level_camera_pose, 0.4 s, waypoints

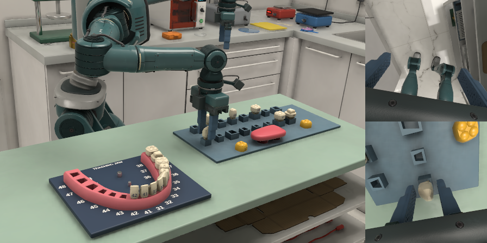R 92 514 1140, 0 100 0, 57 0 -82, 35. L 180 400 1740, 0 100 0, 7 0 -100, 110. Base. Camera 560, 2 39 92, 100 -5 0
R523628535500600500557500418035 L545600685500600500507500400110 B500500500

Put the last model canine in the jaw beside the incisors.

R523628535500600500557500418000
